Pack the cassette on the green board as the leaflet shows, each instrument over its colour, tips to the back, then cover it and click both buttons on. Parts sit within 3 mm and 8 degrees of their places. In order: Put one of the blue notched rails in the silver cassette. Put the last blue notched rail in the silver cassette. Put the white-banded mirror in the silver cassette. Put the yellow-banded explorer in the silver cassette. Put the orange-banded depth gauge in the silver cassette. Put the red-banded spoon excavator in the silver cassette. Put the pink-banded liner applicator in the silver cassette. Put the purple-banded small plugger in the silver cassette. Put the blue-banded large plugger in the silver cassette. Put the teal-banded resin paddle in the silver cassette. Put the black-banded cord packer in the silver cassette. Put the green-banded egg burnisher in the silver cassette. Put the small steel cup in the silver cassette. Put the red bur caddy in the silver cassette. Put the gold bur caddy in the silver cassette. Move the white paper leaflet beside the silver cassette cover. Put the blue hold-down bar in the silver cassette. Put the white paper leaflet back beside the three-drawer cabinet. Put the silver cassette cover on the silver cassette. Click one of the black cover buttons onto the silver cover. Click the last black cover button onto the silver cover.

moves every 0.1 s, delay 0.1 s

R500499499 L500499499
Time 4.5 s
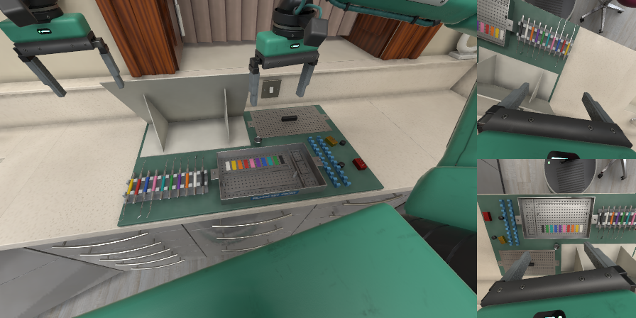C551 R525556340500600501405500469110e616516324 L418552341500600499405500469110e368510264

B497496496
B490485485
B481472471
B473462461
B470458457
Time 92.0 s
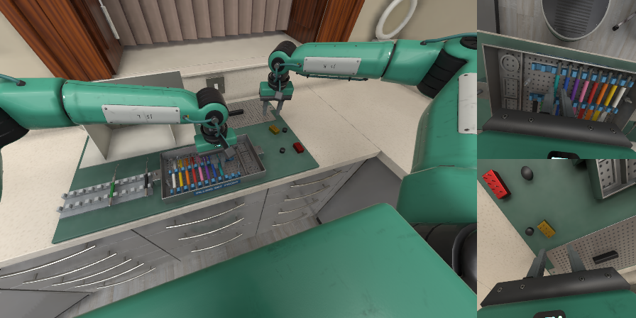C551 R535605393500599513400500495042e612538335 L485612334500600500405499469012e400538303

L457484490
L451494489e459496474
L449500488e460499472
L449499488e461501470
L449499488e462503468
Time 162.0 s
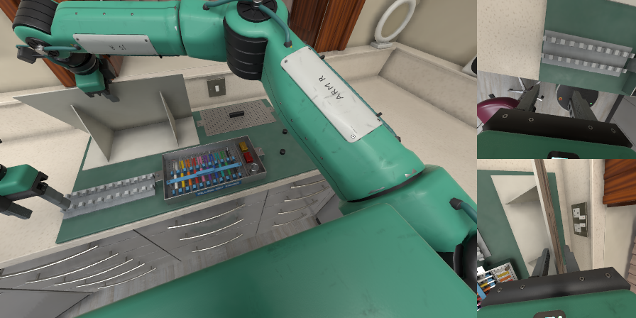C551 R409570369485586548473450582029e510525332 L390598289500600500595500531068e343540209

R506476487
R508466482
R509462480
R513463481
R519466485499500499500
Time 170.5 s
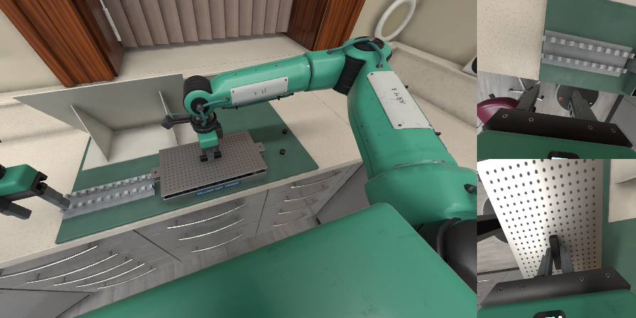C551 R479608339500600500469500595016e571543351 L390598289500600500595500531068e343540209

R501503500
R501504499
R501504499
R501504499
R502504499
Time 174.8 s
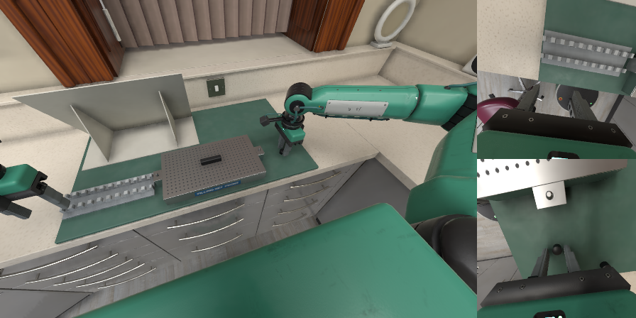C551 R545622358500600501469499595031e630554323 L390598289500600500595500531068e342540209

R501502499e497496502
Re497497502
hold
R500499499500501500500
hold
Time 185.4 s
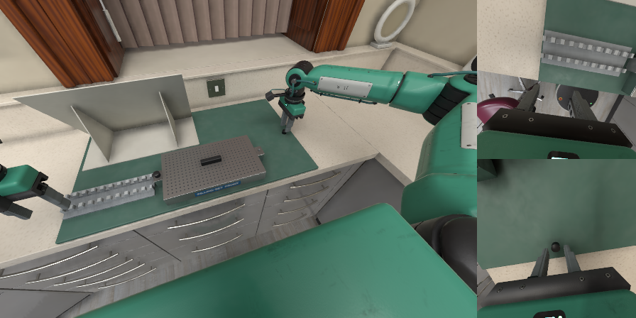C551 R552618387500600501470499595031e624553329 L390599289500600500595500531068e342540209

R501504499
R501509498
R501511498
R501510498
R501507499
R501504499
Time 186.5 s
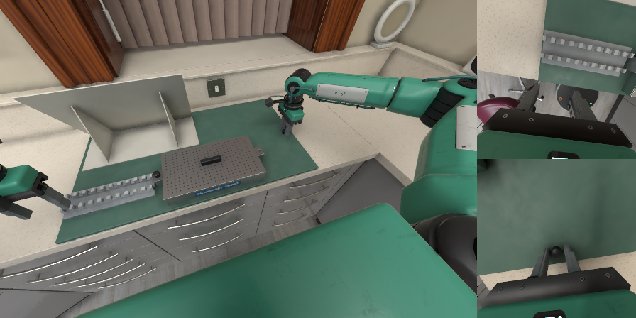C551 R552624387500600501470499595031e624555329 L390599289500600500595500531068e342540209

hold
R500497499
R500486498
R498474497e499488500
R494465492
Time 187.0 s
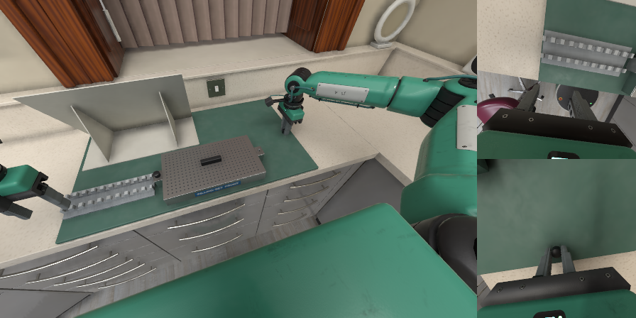C551 R552622387500600501470499595019e624554329 L390599289500600499595500531068e342540209

R488463486
R481467477
R475474470
R470483465
R468491462
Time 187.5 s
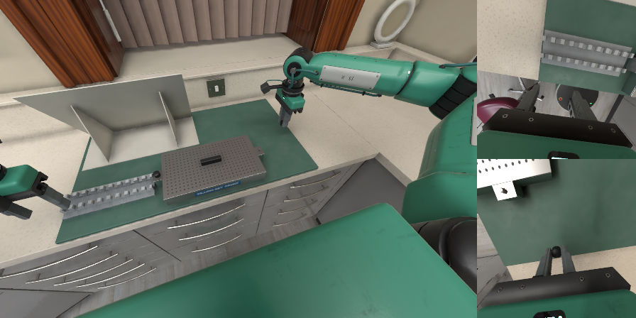C551 R546607380500600501470499595019e624548329 L390598289500600500595500531068e342540209

R468497461
R468500462e484493511
R470503464
R473505467
R480509475
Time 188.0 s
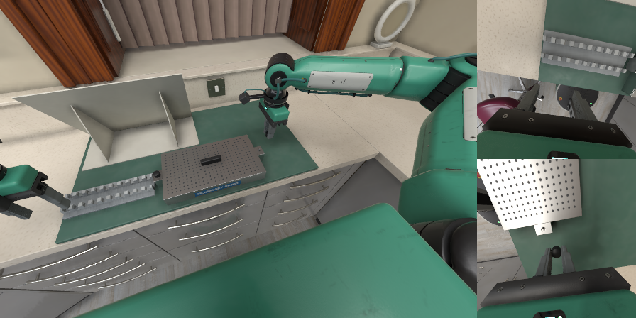C551 R529604361501600502470499595019e617545334 L390598289500600499595500531068e342540209

R488510484
R495507492
hold
hold
hold
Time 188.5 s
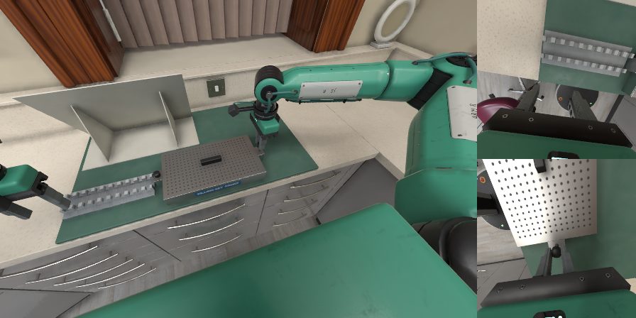C551 R521608352500600501470499595019e613546337 L390598289500600500595500531068e342540209

hold
hold
R501500500
hold
hold
R501499499
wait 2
R501503499
R500507499
R500509499499500501500
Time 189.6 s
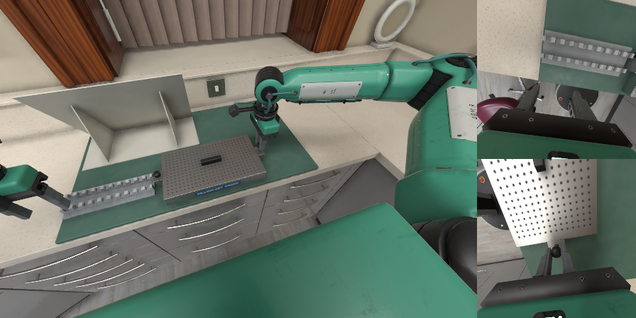C551 R521609352500600501470499595019e613546337 L390598289500600500595500531068e342540209

R501508499
R501507499500500500500
R501507499
R500507499
R501507499
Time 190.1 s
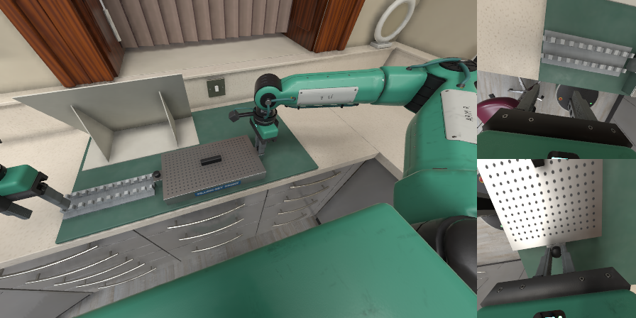C551 R521614352500600501470499595019e613549337 L390598289500600500595500531068e342540209

hold
hold
R500500499
R500496499
hold
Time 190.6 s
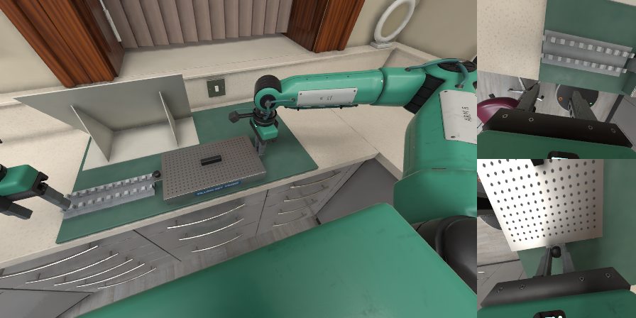C551 R521614353500600501470499595019e613549337 L390599289500600500595500531068e342540209

hold
hold
hold
R500499499
hold
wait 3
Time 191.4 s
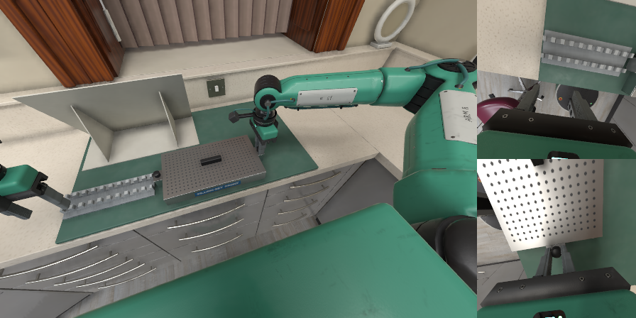C551 R521614353500600501470499595019e612549337 L390598289500600500595500531068e342540209

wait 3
R500499499500500500510
R500499499500500500509
hold
R501491499
R502479499
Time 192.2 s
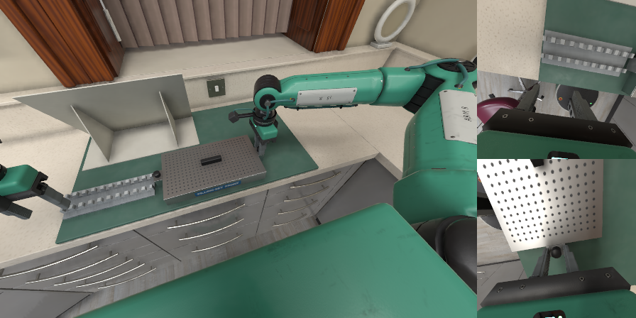C551 R521614353500600501469499595028e612549337 L390599289500600500595500531068e342540209

R503468498
R505462497500500500532
R511461496
R518463494
R528471490e525490481
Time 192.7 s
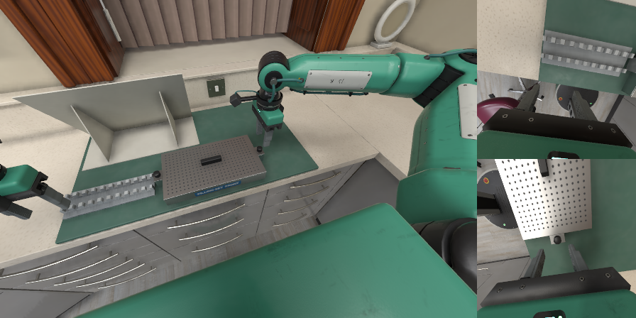C551 R523598352500600501469499595060e615544335 L390599289500600500595500531068e343540209

R537481486
R542492484
R541499485
R535504488
R524507491
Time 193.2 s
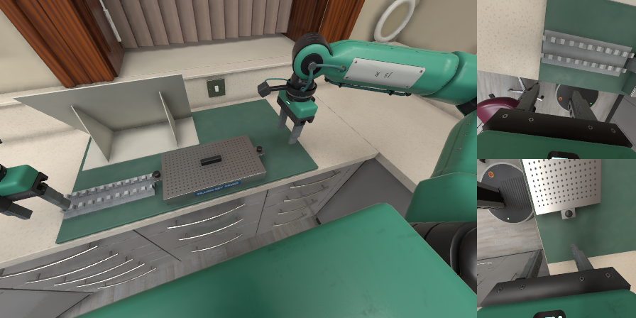C551 R541590345500600501470499595060e631544321 L390599289500600500595500531068e342540209

R513506495
hold
hold
hold
hold
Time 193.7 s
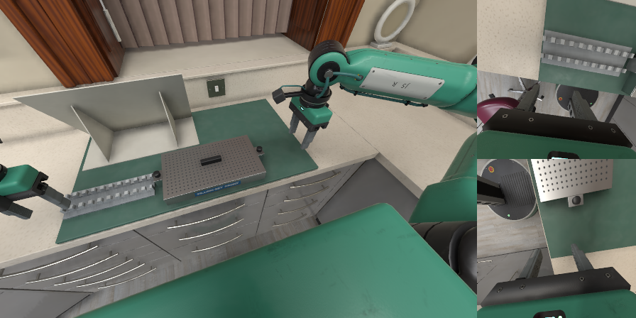C551 R548592343500600501469499595060e636547316 L390599289500600499595500531068e342540209

hold
hold
hold
hold
hold
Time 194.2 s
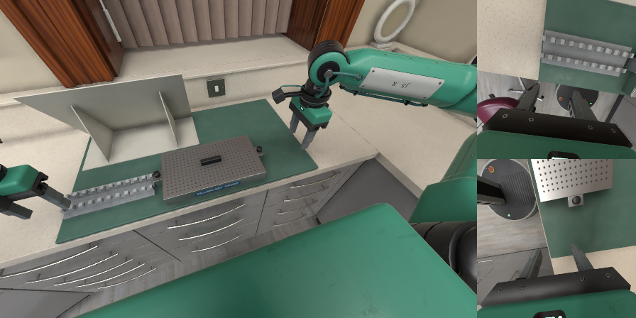C551 R548592343500600501469499595060e636546316 L390599289500600499595500531068e342540209

hold
hold
hold
hold
hold
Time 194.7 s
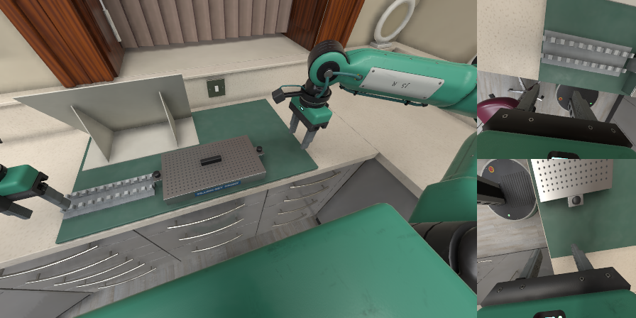C551 R548592343500600501470499595060e636546316 L390599289500600500595500531068e342540209

done
